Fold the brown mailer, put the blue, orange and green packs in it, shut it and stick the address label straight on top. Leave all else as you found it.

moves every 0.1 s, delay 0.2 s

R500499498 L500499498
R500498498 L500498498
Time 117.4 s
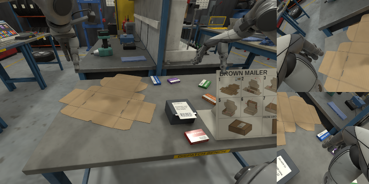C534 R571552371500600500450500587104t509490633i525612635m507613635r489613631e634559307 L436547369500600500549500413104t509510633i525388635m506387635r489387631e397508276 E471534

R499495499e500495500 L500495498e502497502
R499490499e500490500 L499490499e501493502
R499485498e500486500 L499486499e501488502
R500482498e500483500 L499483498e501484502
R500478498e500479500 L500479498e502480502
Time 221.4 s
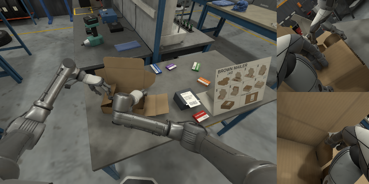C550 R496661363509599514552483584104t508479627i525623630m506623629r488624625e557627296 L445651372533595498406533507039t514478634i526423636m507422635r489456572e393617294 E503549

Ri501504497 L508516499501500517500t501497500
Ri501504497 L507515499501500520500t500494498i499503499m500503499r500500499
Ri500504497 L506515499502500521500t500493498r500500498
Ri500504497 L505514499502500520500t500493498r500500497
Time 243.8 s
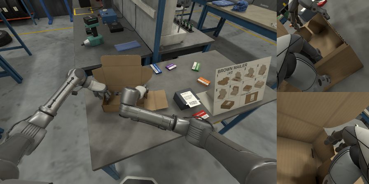C550 R500661371506599512544487589104t508482628i525621630m508632624r489619628e563624300 L443665373512599502401512497003t517459632i525440634m507440635r488453559e393620291 E503549

Lt500489497i499504499
Rt500500499 L500515499t501489497m499505498
L500515499t501489497i499503499m499504498
L500516499t501489497
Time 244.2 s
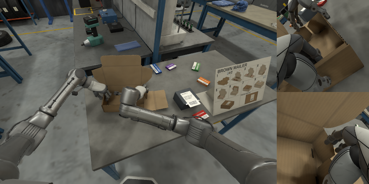C550 R500661371505599512544487589104t508482628i525621629m508632624r489619629e562624300 L443665374512599503401512497005t517461633i525440634m507440634r488453559e393620291 E503549

Rt499500500r500506496 Lt501489497
Lt501489497i500502499
Lt501489497
Lt501489496
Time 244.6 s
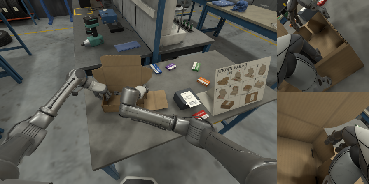C549 R499661371505599512544487589104t508482628i525621629m508632624r489621627e562624301 L443666374512599504401512497005t517462633i525441634m506441634r488453558e393620291 E503549

R501501500498499501500t500507503i500497502m499491504r500494504 L499513499t501483494i499505498m500506497
R501495499498497501500t500514504i500493503m499489504r500494504 L499511499t502480493i499506498m500507497
R501491498499495501500t500512504m499490504 L499509499t502480493i499507498m499508497
R501488498499494501500t499509502i500496501 L499507499t502480493
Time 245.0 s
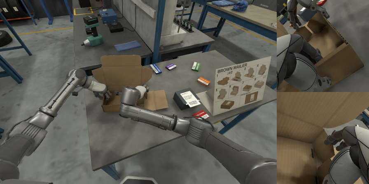C550 R500660371505599512543487589104t508483629i525620630m507631625r489622627e563624300 L443666374512599504401512497005t517462633i525441634m507441634r488453558e393620291 E503549

R501481496499491500500t499505501i500498501m500498501 L499504498t502481493m499508496
R502472494499487500500t498505501i500498501r500499500 L499503498t502481493
R502477495500490500500t498505501i500497501m500498501 L500502498t502481493i498508497
Rt498506501i500496501m500497501r500498501 Lt502481493
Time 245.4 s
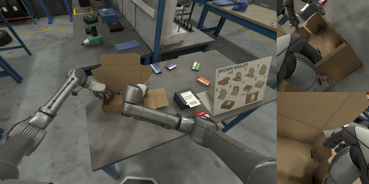C550 R500654369504599511533488594104t510494632i525614632m507621629r489618629e567623300 L443665373512599503401512497004t517461633i525440635m506440635r488453559e393620290 E503549

Rt498488497i500507498m500503500r500501500 Lt502481493
Rt498490499i500505500m500501502r500498502 L499503498t502481493
R501499499t499493500i500501502m500497504r500495502 L500499499500500500500t502481493
R501499499i500492503m500491505 Lt502481493
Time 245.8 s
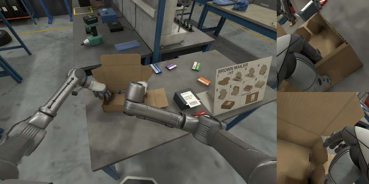C550 R500650368503599511527488595104t509493632i525615632m507621629r489618629e570622300 L443665372512599502401512496004t517461633i525440635m506440635r488453559e393620289 E503549

Rt500503502i500493503m500489504r500494501 L501499499t502481493
Rt500504501i500495501m500494502 Lt502481493
Rm500496501r500497500 Lt502481493
Rt500503501i500497501 Lt502481493
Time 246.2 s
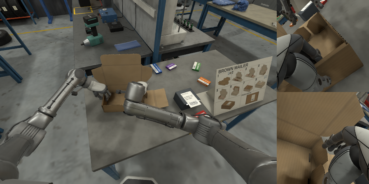C550 R500650368503599511527488595104t509490633i525611635m507612635r489611631e571622300 L443665372512599503401512497004t517461633i525440635m506440635r488453559e393620289 E503549

R502496498500498500500t500511503i500494502m500495501 Lt502481493
R503482493500491500500t500501500i500499500m500498500 Lt501481493
R506470490500485500500t499502500i500497500 Lt501481493
R510471490500481500500t499509501i500494500m500497500 Lt501481493
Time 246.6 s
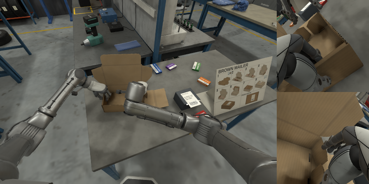C550 R501647367503599511523488597092t510498635i525605637m507608636r489609631e573621301 L443665372512599502401512497004t517461633i525440635m506440635r488453559e393620289 E503549

R513481493500480500500t500520503i500489502m500494501e535488502 Lt501481493
R515490496500480500500t499495499i500505499m500501500e538488499 L498500496500502500500t501481493
R517494497500481501500t498488497e538488496 L496499493500503500500t501481493
R518497497500481501500e538488493 L494499492500504500500t501481493
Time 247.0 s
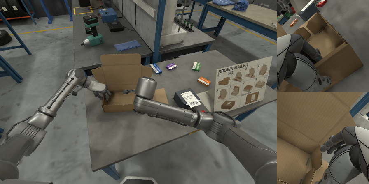C550 R504639364500599512499488599076t511509637i525598637m507604636r489609631e582618302 L443665372512599502401512497004t517461633i525440635m506440635r488453559e393620289 E503549

R518498497500481501500i500503499 L494499492499504500500t501481493
R517498498500480501500 L495499492499504500500t501481493
R517498499500480501500 L495499492499504500500t501482493
R518498499500480500500 L495499492500504500500t501482493
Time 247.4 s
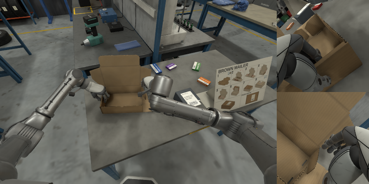C550 R511638364496599512473488595099t509494634i525609635m507608635r489609631e597613299 L441665369512599502401512502004t517460633i525439635m506440635r488454560e391620288 E503549

R518498498500481501500 L495499493500504500500t501482493
R518498498500481501500 Lt501482493
R518498498500481501500 Lt501482493
R517498499500480501500 Lt501482493
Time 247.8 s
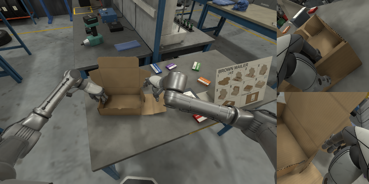C550 R517637363493599511447487584099t509493634i525609635m507608635r489609631e610606297 L439665367512599501401512508004t517460633i525439635m506440635r488454560e389619287 E503549

R517498499500480501500 Lt501482493
R517498499500480500500 Lt501482493
R518498499500481500500e519463503 Lt501482493
R518498499499481501500 Lt501482493
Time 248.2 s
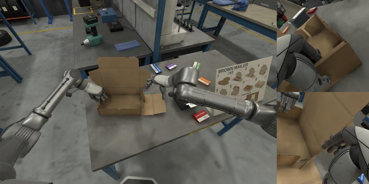C550 R524636363490599509426487566099t509493634i525609635m507608635r489609631e621595295 L438665367512599501401512508004t517460633i525439635m506440635r488454560e389619287 E503549

R518498499499481501500 Lt501482493
R517498499500481500500 Lt501482493
R517498499500481500500 Lt501482493
R517497499500481500500 Lt501482493
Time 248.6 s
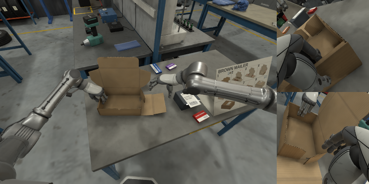C550 R530636363488599506411487544099t509493634i525609635m507608635r489609631e628581296 L438665367512599501401512508004t517460633i525439635m506440635r488454560e389619287 E503549

R517497499499480500500 Lt501482493
R517497499499480500500 Lt501482493
R515497499499482500500 Lt501482493
R509498499499489500500 Lt501482493
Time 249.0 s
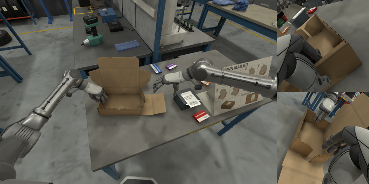C550 R537635362487599503403487518099t509493634i525609635m507608635r489609631e629572298 L438665367512599501401512508004t517460633i525439635m506440635r488454560e389619287 E503549

R503499499 Lt501482493
R500500498500499500500 Lt501482493
R500500499500500500500 Lt501482493
Lt501482493
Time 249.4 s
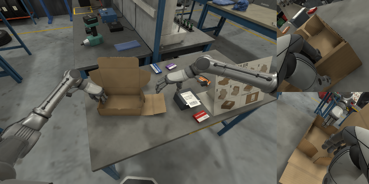C550 R540635362486599501401486505099t509493634i525609635m507608635r489609631e628571299 L438665366512599501401512508004t517460633i525439635m506440635r488454560e389619287 E503549

R500499499 Lt501482493
Lt501482493
L500499498t501482493
Lt501482493
L499498498t501482493
Lt501482493
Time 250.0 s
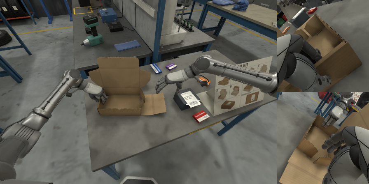C550 R540635362486599501401486505099t509493634i525609635m507608635r489609631e628572299 L438665366512599501401512508004t517460633i525439635m506440635r488454560e389619287 E503549

Lt501482493
Lt501483493
L500498499t500492497i500504498m500504498
L501496499t500501500i500499500m500500501
L500494499m500499500
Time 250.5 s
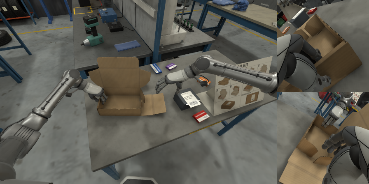C550 R540635362486599501401486505099t509493634i525609635m507608635r489609631e628572299 L438665366512599501401512508004t517460633i525439635m506440635r488454560e389619286 E503549

L500493499
L500493499t500500499i500499500m500499499
L500493499t500501500i500498500m500498500
L501483499500497503500t499505500i500494500m500494500r500500501
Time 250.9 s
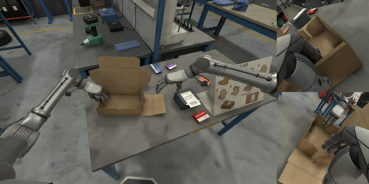C550 R540635362486599501401486505099t509493634i525609635m507608635r489609631e628572299 L438663366512599501401512508008t516463634i525438635m506439635r488454560e388618287 E503549

L502468501499493508500t498509501i500491500m500489500r500502505
L508461501499489509500t498511500i500489500m500487500r500501506
L516466499499486507500t498512500i501488500m500487500r501501506
L527478496499484503500t498512500i501488500m500488500r501501506
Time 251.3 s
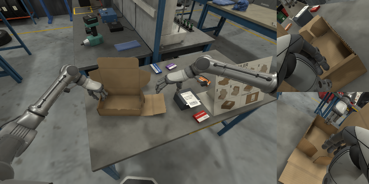C550 R540635362486599501401486505099t509493634i525609635m507608635r489609631e629572299 L438654367505600500400505501022t515469634i525430635m507431635r489455563e386616287 E503549

L535490493500483500500t498512500i501488500m500489500
L537501492500484499500t498512500i500489500m500489500r500501504
L534509492500485499500t498511500i500489500m500489500
L525518494500489499500t498510500i500490500m500490500
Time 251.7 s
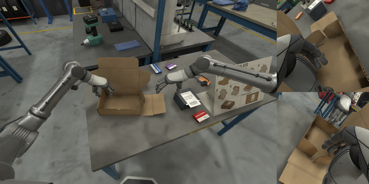C550 R540635362486599501401486505099t509493634i525609635m507608635r489609631e628572299 L450647365501600500402501479051t513483634i526416635m507416635r489456570e387617287 E503549

L516528496501493499500t499506500
L508536497e515518487
L503541498
L500538498
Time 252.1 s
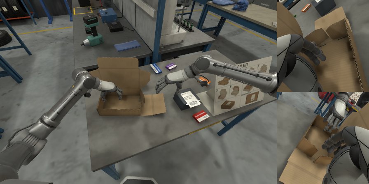C550 R540635362486599501401486505099t509493634i525609635m507608635r489609631e628572299 L459656364502600500406502465073t511494634i526405635m507405635r489456571e393625283 E503549

L499531499
L500523498
L500518499
L500511499
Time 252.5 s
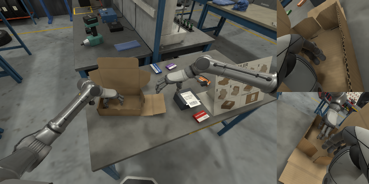C550 R540635362486599501401486505099t509493634i525609635m507608635r489609631e628572299 L459670364502600500406502465074t511494634i526404635m507404635r489456571e397630279 E503549

L499508499t500499500
hold
hold
L498507499500500498500t500498501m500499501
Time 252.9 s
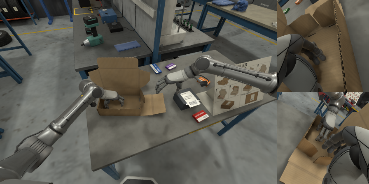C550 R540635363486599501401486505099t509493634i525609635m507608635r489609631e628572300 L459673364501600501406501465075t511496633i526404635m507404635r489456571e398630280 E503549

Lt500497501
Rt500499500i500501500m500501500r499490501 Lm500499501
Rt500498500i501503500m500502500r499458491
Rt500497499i501501500m500503500r500438466
Ri501502500m500503500r501447448 Lt501497500
